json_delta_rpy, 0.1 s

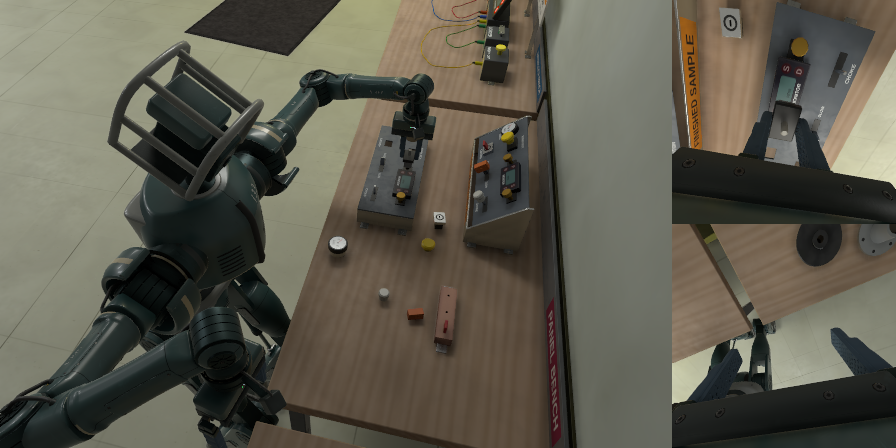R 328 -348 324, 1 0 -100, 0 -100 0, 110. L 334 528 168, -1 0 -100, -98 -18 1, 30. Base. Camera 595 -599 1107, -27 62 -73, 92 40 0

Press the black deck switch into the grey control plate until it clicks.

{"left": {"position": {"x": -3.4, "y": 21.4, "z": -5.5}, "grip": 0.00}}
